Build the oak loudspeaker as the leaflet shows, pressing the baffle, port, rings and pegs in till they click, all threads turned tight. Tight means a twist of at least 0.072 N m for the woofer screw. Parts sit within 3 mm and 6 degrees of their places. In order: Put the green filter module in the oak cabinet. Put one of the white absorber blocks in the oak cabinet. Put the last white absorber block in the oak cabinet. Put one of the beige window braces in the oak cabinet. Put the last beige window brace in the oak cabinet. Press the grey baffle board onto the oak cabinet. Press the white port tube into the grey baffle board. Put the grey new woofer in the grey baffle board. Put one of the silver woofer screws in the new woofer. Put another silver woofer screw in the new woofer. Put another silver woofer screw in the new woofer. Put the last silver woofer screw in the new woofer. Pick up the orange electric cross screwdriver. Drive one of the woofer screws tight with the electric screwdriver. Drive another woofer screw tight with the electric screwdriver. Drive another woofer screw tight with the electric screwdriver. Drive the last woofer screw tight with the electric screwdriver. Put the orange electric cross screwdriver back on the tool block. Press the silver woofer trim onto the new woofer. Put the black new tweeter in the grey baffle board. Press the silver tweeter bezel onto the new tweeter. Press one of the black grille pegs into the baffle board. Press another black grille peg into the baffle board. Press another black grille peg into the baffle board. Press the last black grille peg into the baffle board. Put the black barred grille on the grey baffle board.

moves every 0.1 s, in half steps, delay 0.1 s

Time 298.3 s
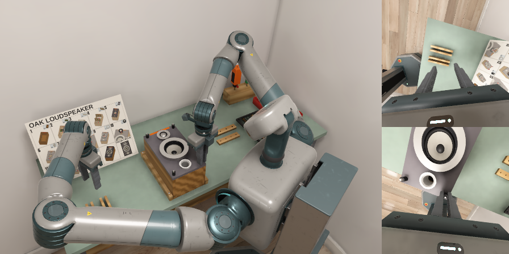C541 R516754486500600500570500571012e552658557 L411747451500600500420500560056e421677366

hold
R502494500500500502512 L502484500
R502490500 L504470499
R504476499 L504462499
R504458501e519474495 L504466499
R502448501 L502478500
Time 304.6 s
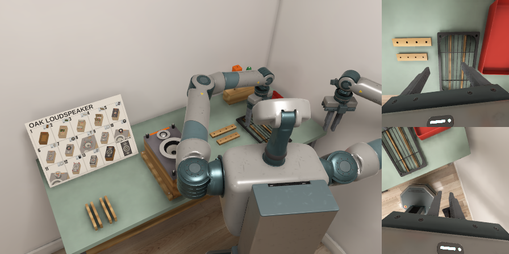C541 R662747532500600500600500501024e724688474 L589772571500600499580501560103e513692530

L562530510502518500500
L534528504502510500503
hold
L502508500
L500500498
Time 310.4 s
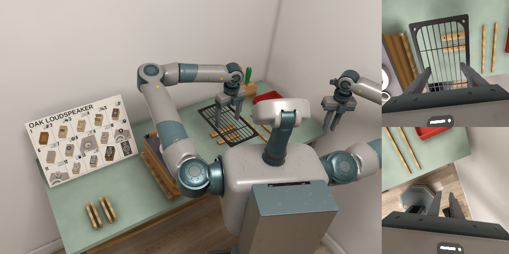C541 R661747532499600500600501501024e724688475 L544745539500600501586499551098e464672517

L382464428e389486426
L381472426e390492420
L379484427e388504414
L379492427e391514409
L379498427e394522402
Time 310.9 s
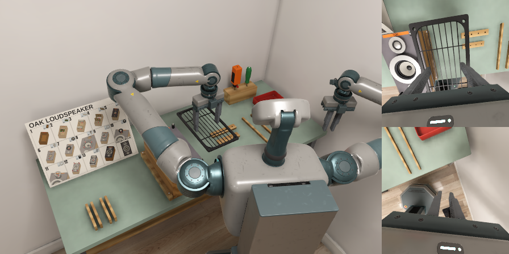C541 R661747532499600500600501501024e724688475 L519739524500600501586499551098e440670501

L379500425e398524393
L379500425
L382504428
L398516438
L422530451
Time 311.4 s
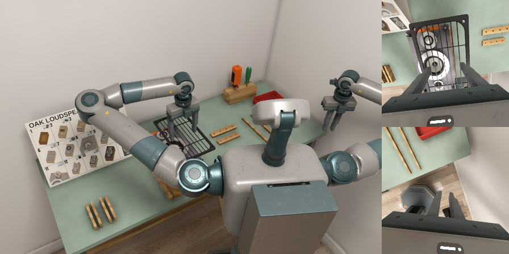C541 R661747532499600500600501501024e724688475 L494739509500600501586499551098e418675477

L454540470
L478538485
L493526496
hold
hold
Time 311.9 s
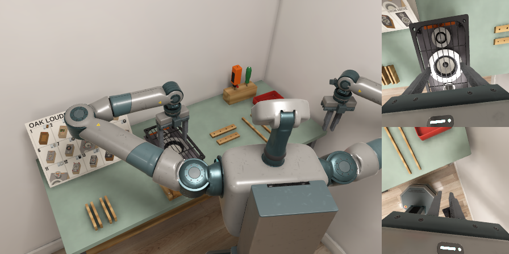C541 R661747532500600500600500501024e724688475 L486747505500600500586500551098e410683467

hold
hold
hold
L501498498
hold
L501498498
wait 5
L500508498500498500500
L500516498
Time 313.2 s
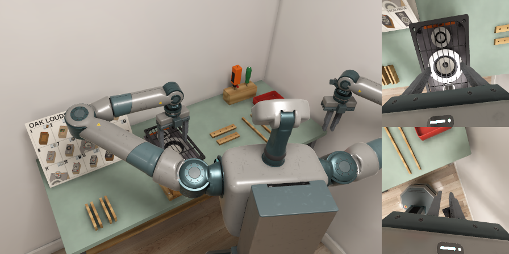C541 R661747532500600500600500501024e724688475 L486747505500600500586500551098e410683467

L500520498e500502502
L500518498
L500512498
hold
hold
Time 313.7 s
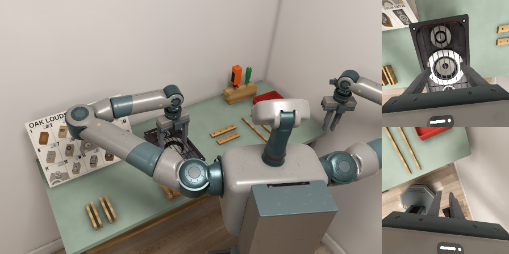C541 R661747532500600500600500501024e724688475 L486750505500600500585500552098e410684467

hold
L500502498500500500508
hold
hold
L500498498
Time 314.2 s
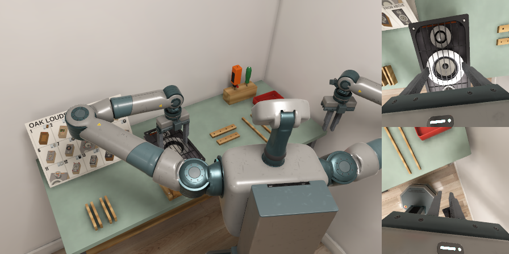C541 R661747532500600500600500501024e724688475 L486751505500600500586500552106e410684467

L500486498
L500466498
L500440498
L500414498
L500398498
L500388498e511448495
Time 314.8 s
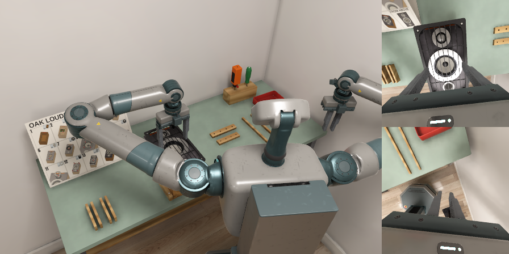C541 R661747532500600500600500501024e724688475 L486744505500600500585500552106e410681467

L500396498e511450495
L500418498
L500446498
L500472498
hold
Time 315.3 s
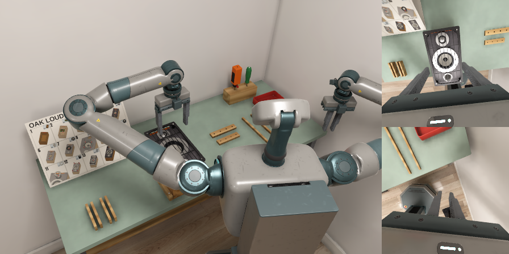C541 R661747532500600500600500501024e724688475 L486723505500600500586500552106e412672466

hold
hold
hold
hold
hold
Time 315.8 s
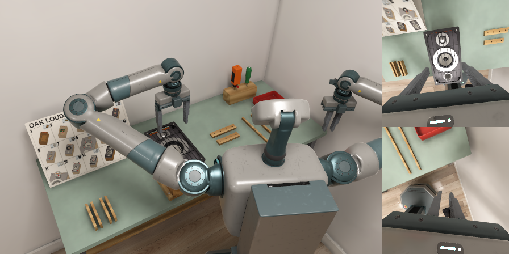C541 R661747532500600500600500501024e724688475 L486722505500600500586500552106e413671466

hold
hold
hold
hold
hold
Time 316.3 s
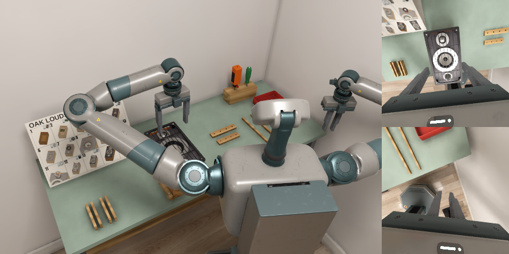C541 R661747532500600500600500501024e724688475 L486722505500600500586500552106e413671466

done
